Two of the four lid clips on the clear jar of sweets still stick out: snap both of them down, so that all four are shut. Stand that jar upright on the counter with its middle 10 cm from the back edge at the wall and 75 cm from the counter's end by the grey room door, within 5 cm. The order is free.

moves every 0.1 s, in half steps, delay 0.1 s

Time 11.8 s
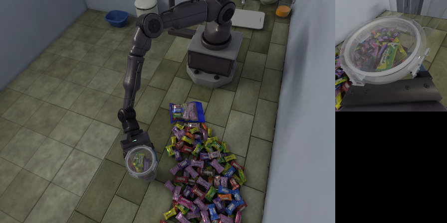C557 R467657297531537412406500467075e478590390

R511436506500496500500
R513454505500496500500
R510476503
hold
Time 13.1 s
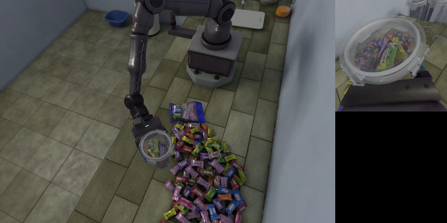C557 R483644305542538417411500455075e480573396

R615500551500472500500e506478515
R616498553501472498500e506482512
R616500553501472498500
R615500551500472500500
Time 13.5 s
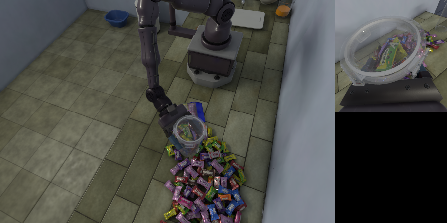C557 R509644316558538428422500438075e482568399

R615500551500470500500
R615500554500470500500
R615500554500472500500
R613500553500472500500
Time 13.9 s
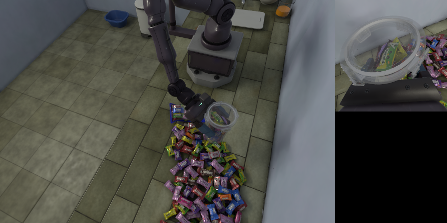C557 R534644328572538442437500422075e484565398

R610502551501472498500
R606508550501474498500
R590526545500478500500
R571542535498484499500
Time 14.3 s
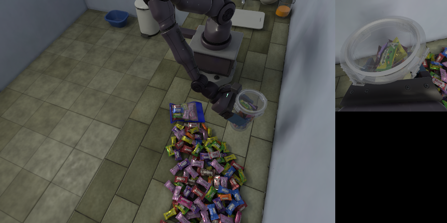C557 R558645339582538458454500411075e486567392

R546556523498490499500
R523560513500494500500
R506552505
R502538501
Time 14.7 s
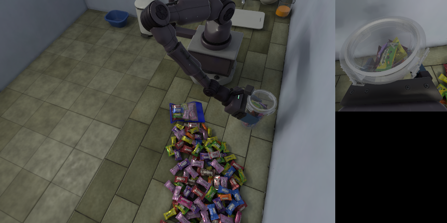C557 R569656344586537465462500407075e483582385

R500522500500500500500
R498510499
R498504499
hold
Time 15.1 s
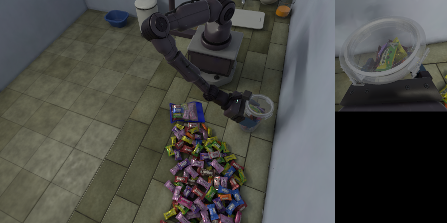C557 R570662344586537465463500407075e483588383

hold
R500500500
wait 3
R500500500500500500519
hold
hold
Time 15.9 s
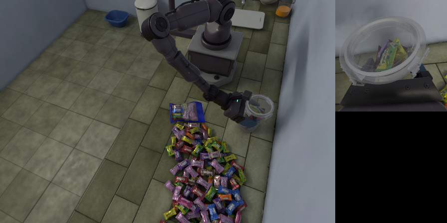C557 R570662344586537465463500407086e483588383

hold
R497500500
R489500504
R475496509502500501500
R459486516503500505500
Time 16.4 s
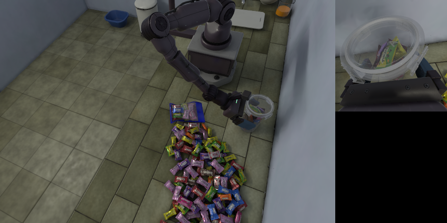C557 R569662345586537465463500407094e483587383

R448472521504500511500
R442458523505500516500
R444454523508500519500
R462462516508500516500
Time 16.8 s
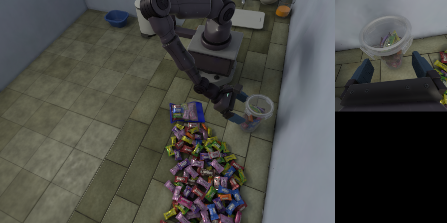C557 R558656349583545466462499407094e485571390

R477476510505500509500
R489490504
hold
hold
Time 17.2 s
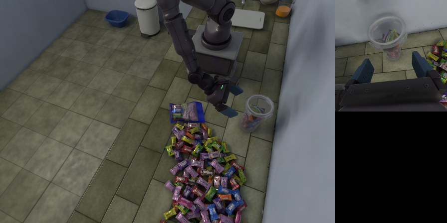C557 R552651352579553468462500407094e492558394

hold
hold
hold
hold
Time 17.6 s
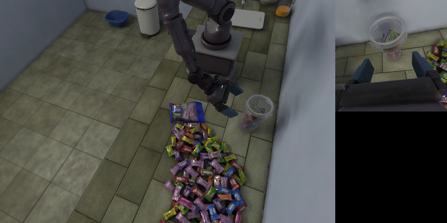C557 R552651352579553468462500407094e491558394

hold
hold
hold
hold
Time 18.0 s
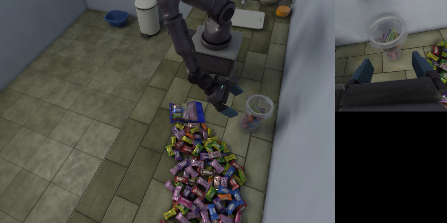C557 R552651352579553468462500407094e491558394

done
